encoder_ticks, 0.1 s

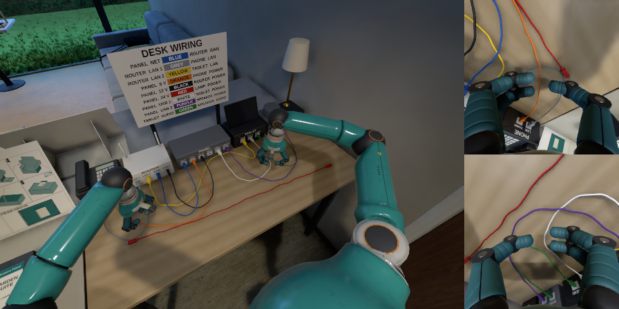R joints 111 78 -67 99 99 -97 3, 530 -275 87, -2 -1 -100, 71 70 -2, 23, tips 0 -21 130, 12 19 131, -12 19 131. L joints 113 76 -67 99 94 -94 -1, 558 265 92, 9 4 -99, -65 76 -3, 20, tips 0 19 129, 12 -18 130, -12 -18 130. Torso joints 339. Base. Camera 105 152 754, 61 -34 -72, -50 -87 -1
3314,2938,1289,3173,3179,941,2081,23,0,-21,130,12,19,131,-12,19,131,3331,2916,1281,3169,3116,974,2042,20,0,19,129,12,-18,130,-12,-18,130,339,0,0,2048

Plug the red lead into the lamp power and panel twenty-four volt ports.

3315,2933,1287,3166,3178,941,2079,23,0,-21,130,12,20,131,-12,19,131,3330,2914,1280,3162,3115,976,2037,20,0,19,129,12,-18,130,-12,-18,130,339,-35,-12,2049
